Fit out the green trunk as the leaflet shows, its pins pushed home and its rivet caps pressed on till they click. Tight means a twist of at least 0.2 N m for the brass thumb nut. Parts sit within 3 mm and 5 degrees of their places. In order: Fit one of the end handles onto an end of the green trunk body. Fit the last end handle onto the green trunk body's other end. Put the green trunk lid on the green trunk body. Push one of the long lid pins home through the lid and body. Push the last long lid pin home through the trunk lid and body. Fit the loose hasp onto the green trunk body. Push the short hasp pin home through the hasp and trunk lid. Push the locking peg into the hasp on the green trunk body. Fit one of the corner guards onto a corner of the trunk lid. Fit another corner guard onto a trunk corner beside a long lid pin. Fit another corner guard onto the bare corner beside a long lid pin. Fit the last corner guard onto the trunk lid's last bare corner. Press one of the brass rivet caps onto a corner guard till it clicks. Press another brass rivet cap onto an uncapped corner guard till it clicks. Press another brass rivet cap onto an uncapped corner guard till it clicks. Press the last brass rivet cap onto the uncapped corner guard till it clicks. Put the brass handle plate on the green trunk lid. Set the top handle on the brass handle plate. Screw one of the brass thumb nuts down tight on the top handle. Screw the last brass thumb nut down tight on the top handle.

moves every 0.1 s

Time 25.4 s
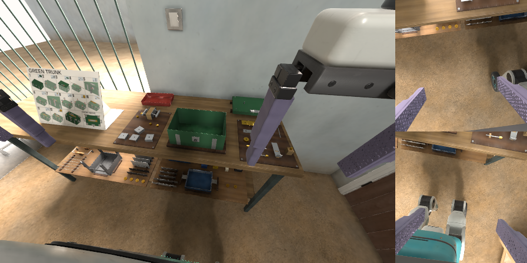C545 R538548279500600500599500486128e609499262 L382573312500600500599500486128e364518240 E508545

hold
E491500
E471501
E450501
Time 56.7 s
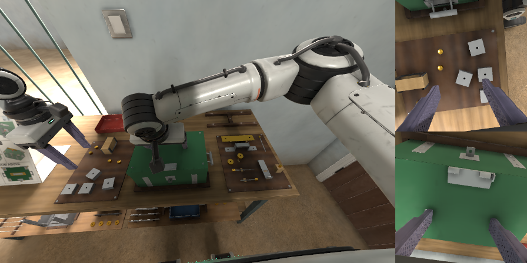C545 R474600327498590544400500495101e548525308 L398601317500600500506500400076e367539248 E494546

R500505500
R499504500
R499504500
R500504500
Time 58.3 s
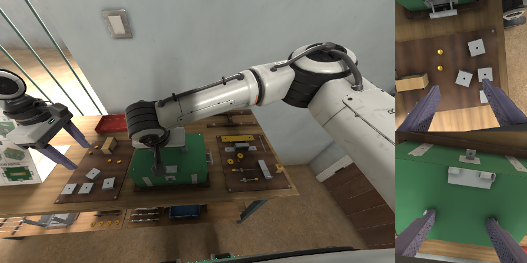C545 R474604327498590544400500495085e548527309 L398601317500600500506500400076e367539249 E494546

hold
R500495500500500501500
R501485500
R510479499499503502500
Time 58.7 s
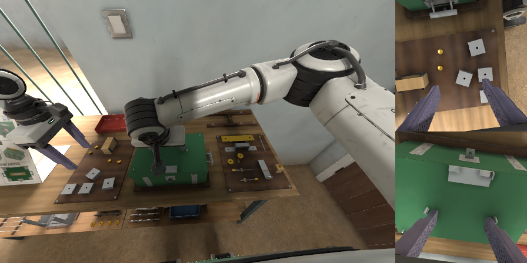C545 R474601327497590544400499495084e549526308 L398601317500600500506500400076e367539248 E494546

R523481497497508504500
R540487495494515506460
R554493494492524509460e554498499
R560499494490532511460e560502495
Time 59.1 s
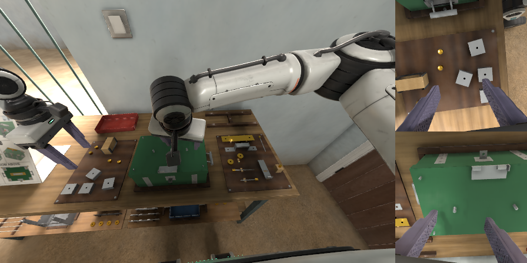C545 R490595325497593538402490517084e566524309 L398601317500600500506500400076e367539248 E494546

R558503494488538512500
R555509493486542511500
R551513494486543509460
R550520494486543507478
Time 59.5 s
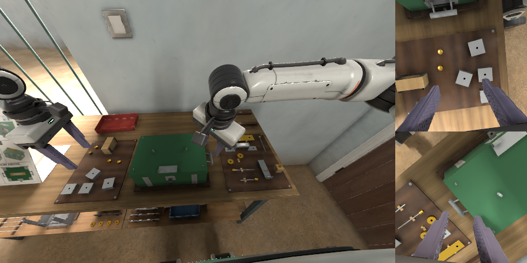C545 R514598322498598521432483572044e590529304 L398600317500600500506500400076e367539248 E494546

R549528494487543505500e540517482
R544536495488538503500e532518483
R536544496491531501500e524521486
R524544497494523500500e515520490
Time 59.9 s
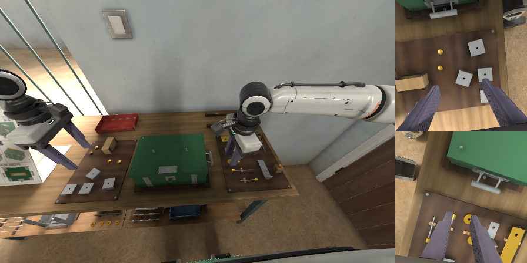C545 R533613320500600504483496598022e605538296 L398601317500600500506500400076e367539248 E494546

R512535499496514500500
R504522500498507500500
hold
hold
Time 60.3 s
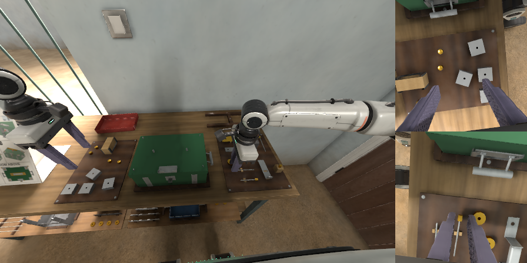C545 R536624319500600500497500600022e606542295 L398601317500600500506500400076e367539248 E494546

hold
hold
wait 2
R499500501
hold
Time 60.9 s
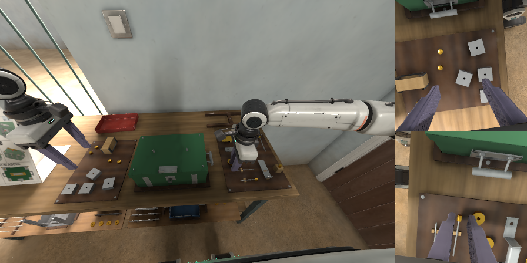C545 R536623320500600500497500600022e606542295 L398601317500600500506500400076e367539249 E494546

R500500500
hold
R500501499
R499508499500501500500
R499515498
R500518498
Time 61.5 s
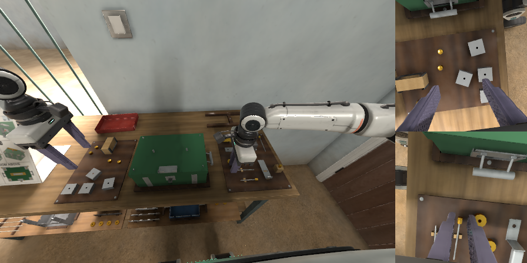C545 R535627319500600500498500600022e605544295 L398601317500600500506500400076e367539249 E494546

R500516499500500500478
R500510499
hold
hold
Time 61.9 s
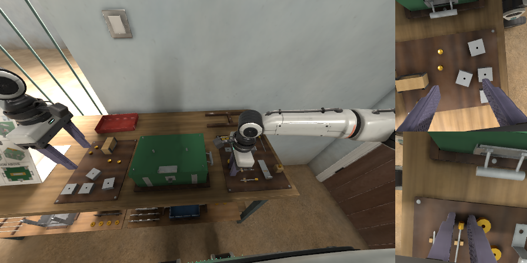C545 R536631319500600500498500600022e605546295 L398601317500600500506500400076e367539249 E494546

hold
hold
R500498500500501500500
R500489500500506500500
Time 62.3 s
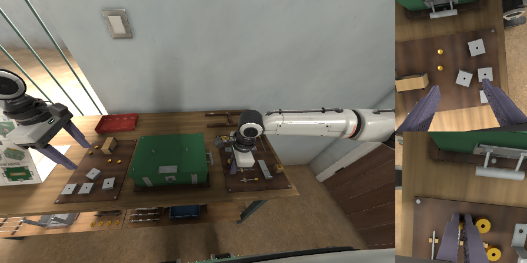C545 R536631319500600500498500600008e605546295 L398601317500600500506500400076e367539248 E494546

R500479500499513500500
R500471502499526500500e501487500
R499468504500538500500e500484501
R499472506500542499500
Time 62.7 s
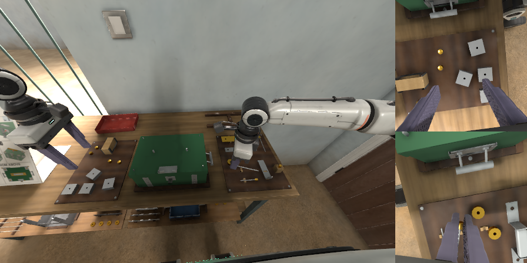C545 R535620320500600500535500594008e606541295 L398601317500600500506500400076e367539249 E494546

R499477507499542500500
R500482508499540500500
R500487509500538500500
R499490510500536500500
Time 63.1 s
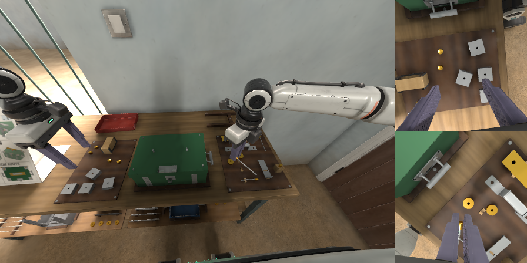C545 R535611323500600500582500557008e605538296 L398600317500600500506500400076e367539249 E494546

R499492510500534500500e495493503
R499493511500535500500
R499494512500536500500
R499496514500539500500
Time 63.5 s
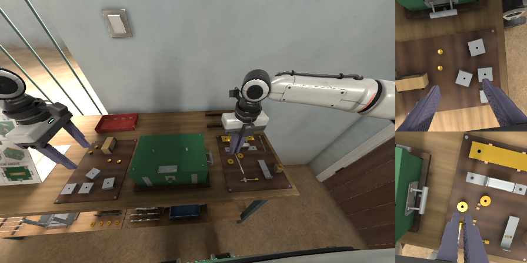C545 R535608328500600500600500507008e603536297 L398600317500600500506500400076e367539249 E494546

R498497515500542500500
R498498517501545500500
R499499518501547500500e493496504
R498501520500547501500
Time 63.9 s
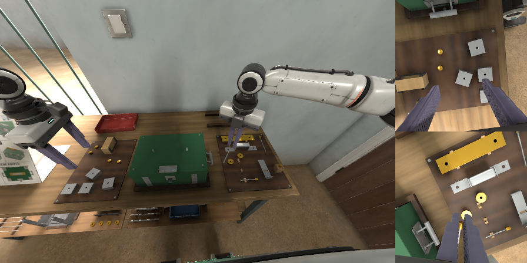C545 R534607335500600500582499443008e600536299 L398600317500600500506500400076e367539249 E494546

R498502523500547501500
R497505527501546500500
R497507529501543500500
R496508525501534500500e484501508
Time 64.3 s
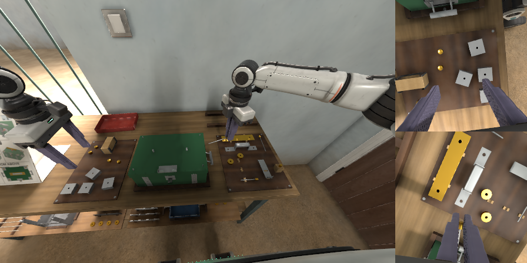C545 R533609346500600499528499404008e594537303 L398600317500600500506500400076e367539249 E494546

R496508519501523500500
R498505510501512500500
hold
R500500500
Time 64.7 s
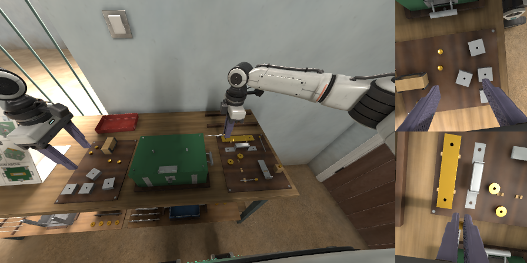C545 R532612351500600500506500400008e590538304 L398601317500600500506500400076e367539248 E494546

hold
hold
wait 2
R499500500500501500500
R496500500
